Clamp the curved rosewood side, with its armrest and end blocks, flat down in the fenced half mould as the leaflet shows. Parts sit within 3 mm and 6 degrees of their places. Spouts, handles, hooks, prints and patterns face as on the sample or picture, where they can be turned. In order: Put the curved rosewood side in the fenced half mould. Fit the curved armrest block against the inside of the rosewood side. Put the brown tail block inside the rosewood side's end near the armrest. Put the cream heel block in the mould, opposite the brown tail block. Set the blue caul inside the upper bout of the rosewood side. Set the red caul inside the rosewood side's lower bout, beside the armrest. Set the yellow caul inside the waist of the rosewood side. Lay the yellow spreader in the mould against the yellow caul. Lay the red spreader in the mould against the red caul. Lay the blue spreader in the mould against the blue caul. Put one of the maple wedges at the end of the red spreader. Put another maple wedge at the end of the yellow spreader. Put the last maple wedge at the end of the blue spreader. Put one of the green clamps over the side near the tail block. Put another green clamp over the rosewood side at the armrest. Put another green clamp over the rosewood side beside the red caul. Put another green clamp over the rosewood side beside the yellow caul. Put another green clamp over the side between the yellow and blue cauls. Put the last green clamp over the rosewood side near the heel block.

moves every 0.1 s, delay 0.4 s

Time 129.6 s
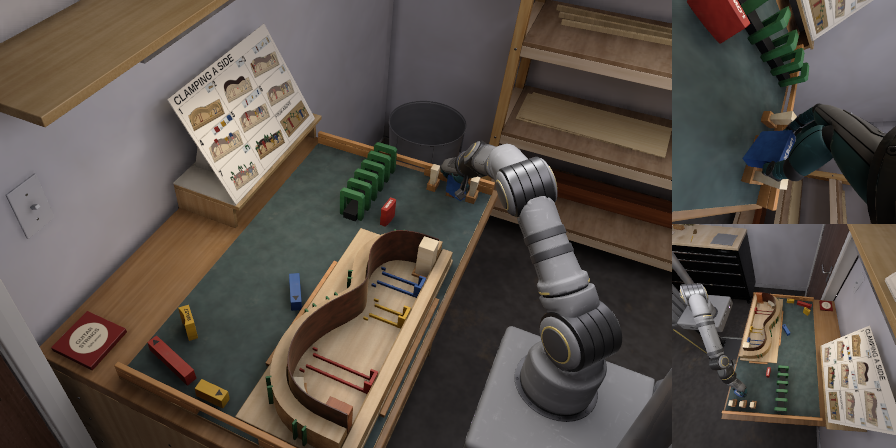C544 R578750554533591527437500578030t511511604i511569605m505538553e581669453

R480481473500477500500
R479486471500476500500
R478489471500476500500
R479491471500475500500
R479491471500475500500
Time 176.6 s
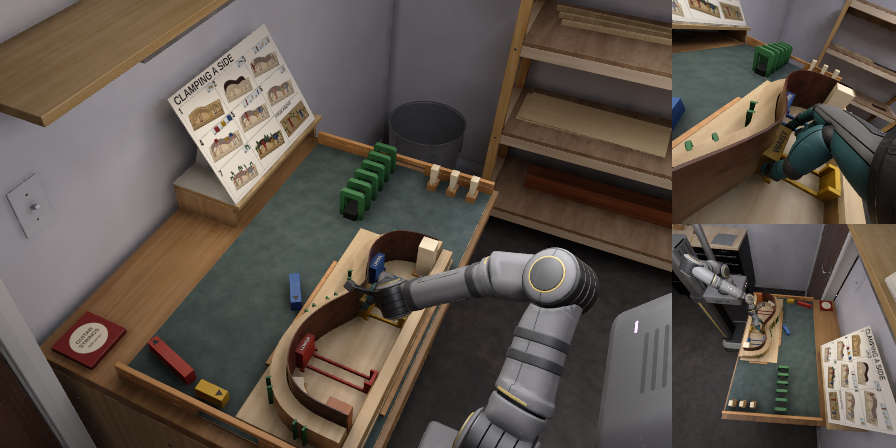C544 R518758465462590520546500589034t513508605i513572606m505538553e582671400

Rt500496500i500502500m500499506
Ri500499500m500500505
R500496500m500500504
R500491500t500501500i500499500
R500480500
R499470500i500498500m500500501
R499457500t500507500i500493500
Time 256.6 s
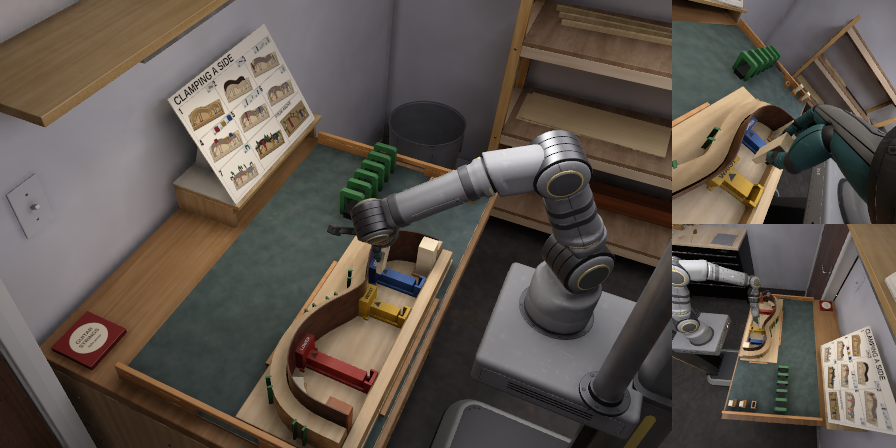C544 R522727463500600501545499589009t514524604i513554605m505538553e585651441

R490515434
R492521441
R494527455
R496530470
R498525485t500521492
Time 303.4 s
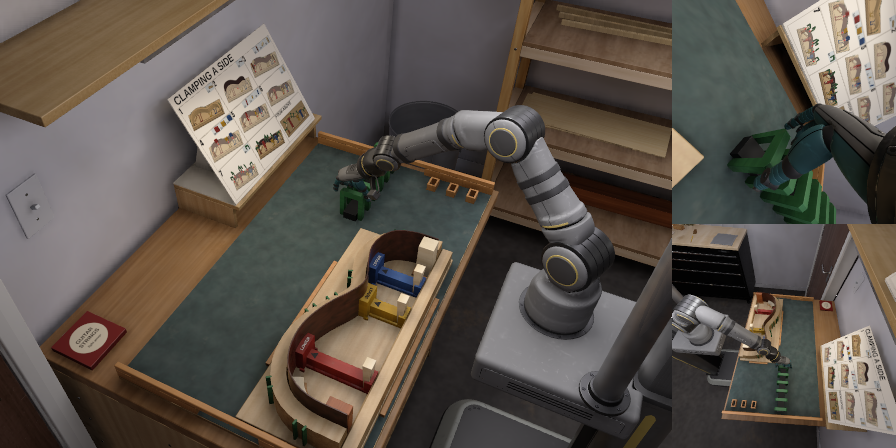C544 R511754544512597523411501545053t512494604i513584605m505537562e581664484

hold
Rt500505500i500495500
hold
Rt500505500i500495500
Rt500504500i500495500
Rt500505500i500495500
Rt500505500i500495500
Rt500501500i500499500
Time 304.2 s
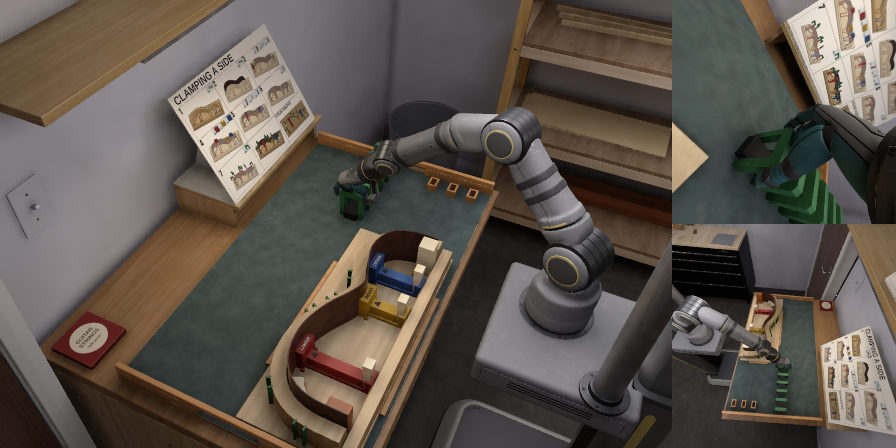C544 R511755544512597523411501545044t513500605i513578605m505537562e580665484

Rt500505501i500495501m500500499
Rt500510501i500490501m500500497
Rt501513500i501487500
Rm500500497
Rm500500497
Rt500512500
Rm500500497
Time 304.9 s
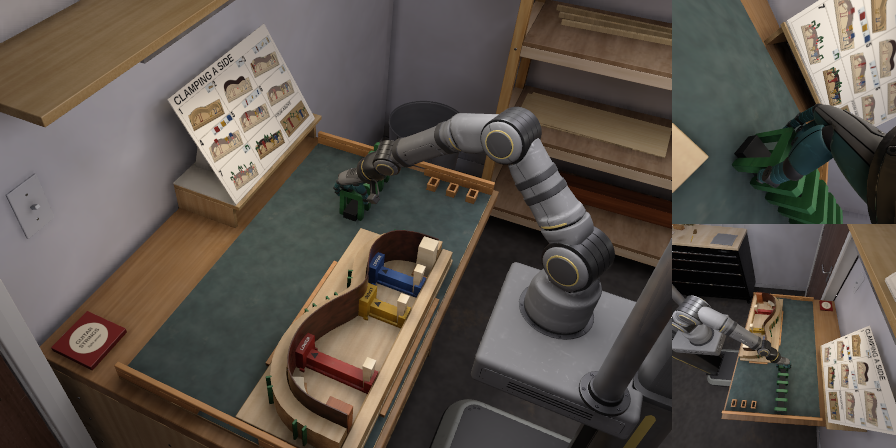C544 R511755544512597523411501545041t513502605i513575606m505537561e580665484

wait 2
R500496500t501520499i501481499m500500498
R500490500t502527498i502473497m500500498
R500480501t502528497
R500470500t502529497i502472496m500501498
R499462495500498500500t502529496
R498457487500496500500
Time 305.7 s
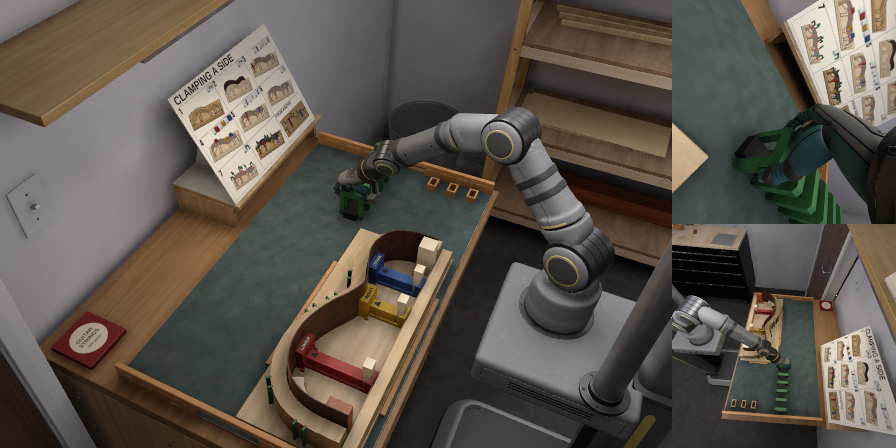C544 R510755544512597523411501545040t513503605i513574606m505537555e580664484

R496458472500493500500
R494461459500489500500
R492468445500485500500
R491474437500483500500
R490481432500482500500
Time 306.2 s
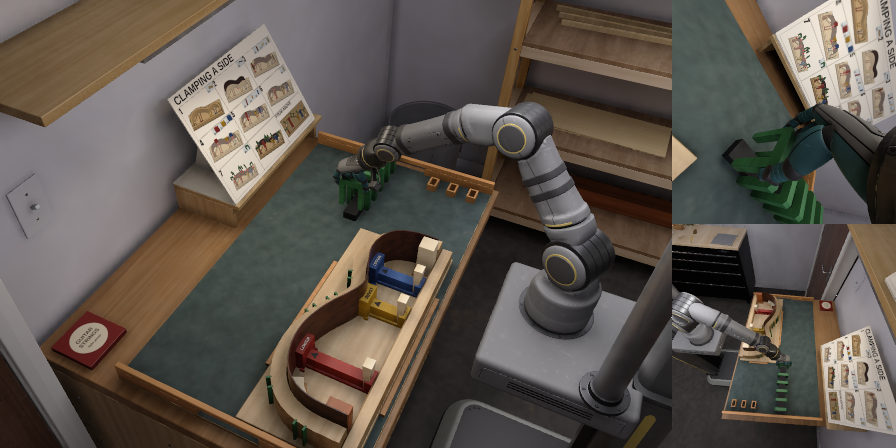C544 R510742542511597523410500543040t513504605i514574606m505538553e587658481

R489485431499481500500
R489488429499481500500
R489490429499480500500
R489490429500481500500
R489490430500481499500
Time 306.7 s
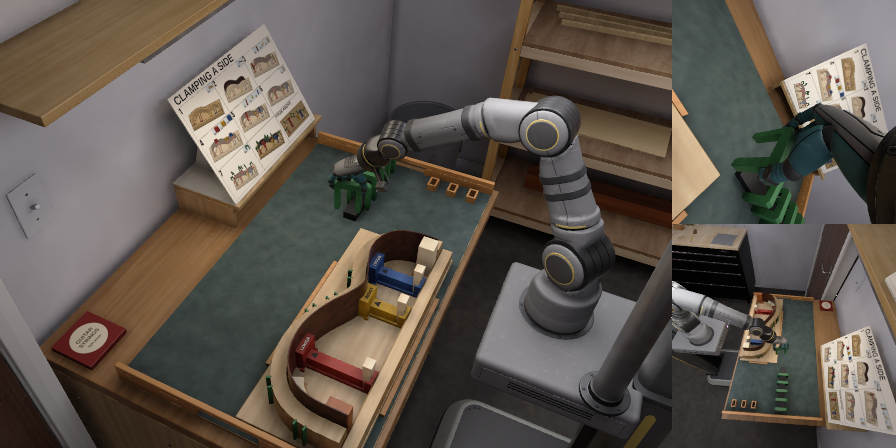C544 R506730518506596526403500523039t513504605i514574606m505538553e594650471

R489490430500481499500
R489491429499480499500
R489490429499480500500
R489490430499481500500
R489490430499481500500
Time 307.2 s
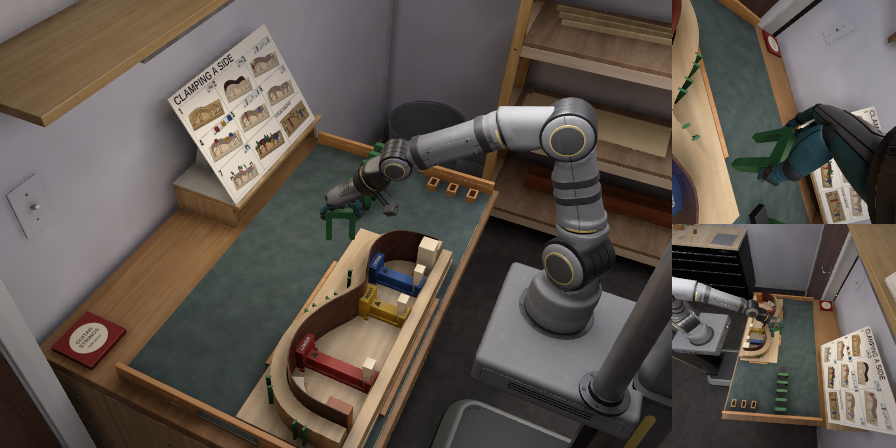C544 R502725489499596526400500495039t513504605i514574606m505538553e597647463

R489490430499481500500
R489490430499480500500e490503501
R490490429500480500500e486505502
R489490430500481500500t503529496
R489490430500481500500
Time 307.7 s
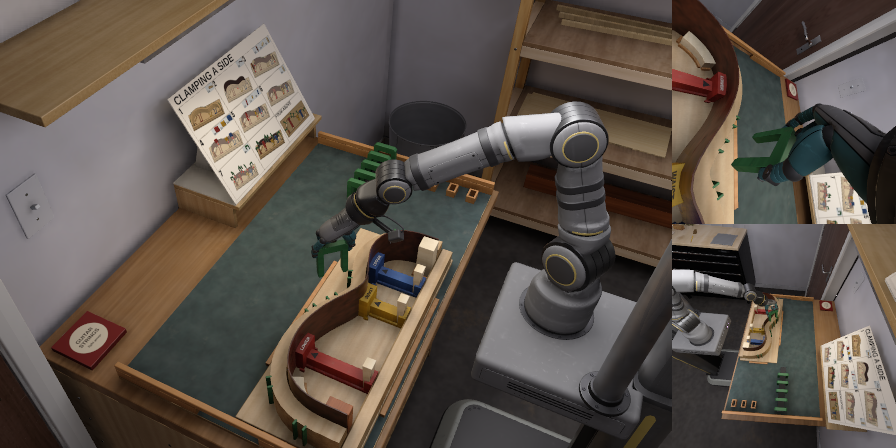C544 R497721460492597525405501468039t513504605i514574606m505538553e597647459

R489490430499481500500
R489490430499481501500
R489492430499481501500
R490495432500481500500
R490501437500482500500
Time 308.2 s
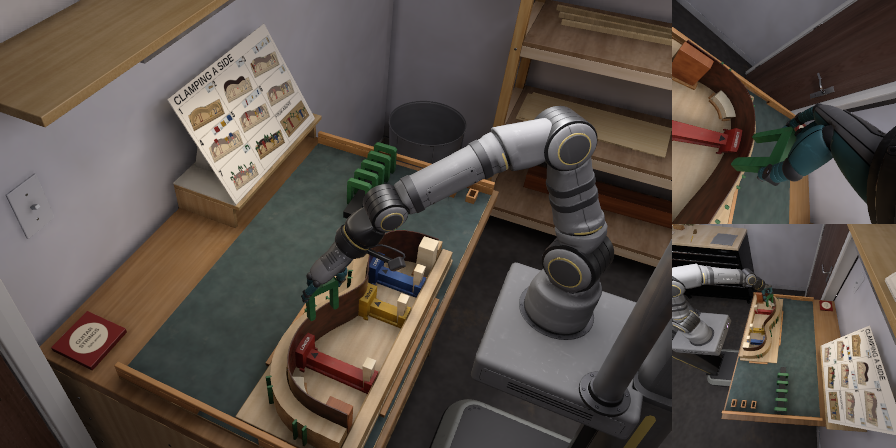C544 R492717431486597522417501444039t514504605i514574606m505538553e589649459

R491508445499484500500
R494517459499488501500
R496523473499492500500
R498522486
R499516495
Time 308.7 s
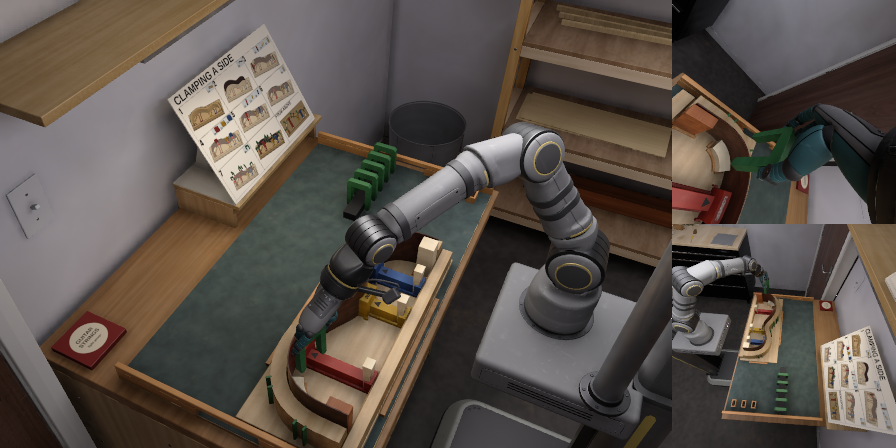C544 R487716402481597518435501424039t514504605i514574606m505538553e576656455

R500510500
hold
hold
hold
hold
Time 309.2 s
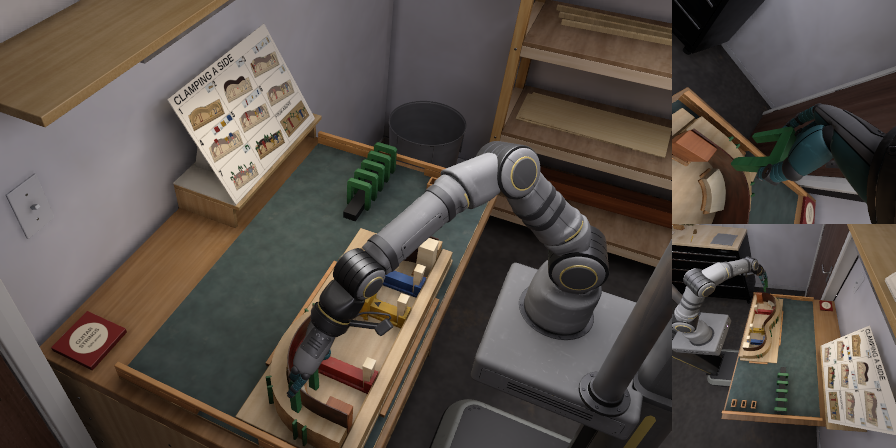C544 R486724393480597515443501418039t514504605i514574606m505538553e570660453

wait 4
R502503502500500502500
R503507503499499502500
R500513505497499499500
R496517506494500493500
R493520506492500489500
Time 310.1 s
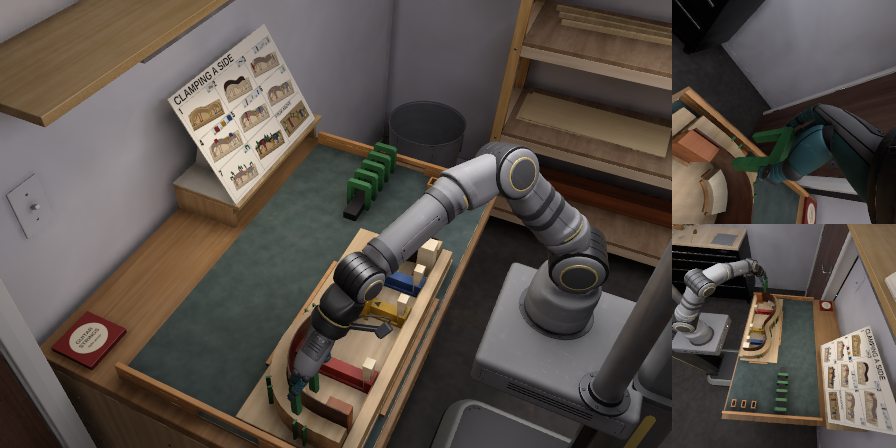C544 R486725393479597515443500418039t514504605i514574606m505538553e570660453

R492521506491500488500
R493520506492500489500
R494518505493500491500
R496514503495500494500
R498511502
